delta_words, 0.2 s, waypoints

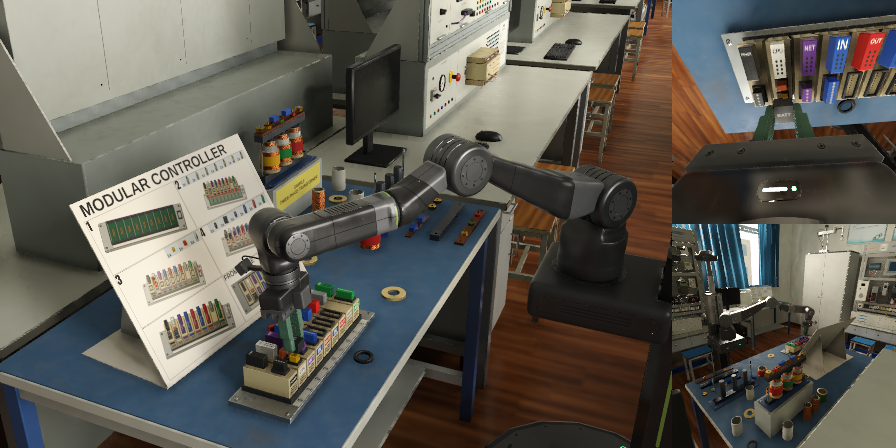R -87 770 1177, 13 99 -6, 42 0 91, 26. Base. Camera 886, 0 41 91, 100 1 0

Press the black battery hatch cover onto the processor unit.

R right 0 close 26 B500500500
